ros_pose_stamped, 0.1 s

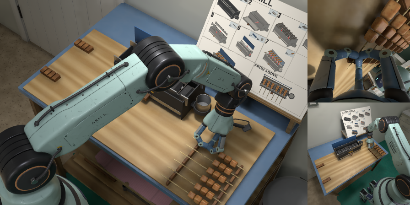R 439 -251 25, -42 1 -91, -90 4 42, 0, tips 0 -8 131, 6 4 131, -6 4 131. Base. Camera -260 -525 1242, 49 34 -80, 58 -82 0
pose: {position: {x: 0.4391, y: -0.2513, z: 0.0252}, orientation: {x: 0.675, y: -0.705, z: -0.155, w: 0.152}}
gripper: {position: 0.0000}
thumb: {thumb_x: 0.0000, thumb_y: -0.0084, thumb_z: 0.1309}
index: {index_x: 0.0057, index_y: 0.0040, index_z: 0.1313}
middle: {middle_x: -0.0060, middle_y: 0.0040, middle_z: 0.1309}
base: {forward: 0.0000, left: 0.0000, turn_left: 0.000}

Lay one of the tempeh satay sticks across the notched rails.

pose: {position: {x: 0.4389, y: -0.2514, z: 0.0252}, orientation: {x: 0.675, y: -0.705, z: -0.155, w: 0.152}}
thumb: {thumb_x: 0.0000, thumb_y: -0.0067, thumb_z: 0.1308}
index: {index_x: 0.0027, index_y: 0.0018, index_z: 0.1292}
middle: {middle_x: -0.0030, middle_y: 0.0018, middle_z: 0.1298}
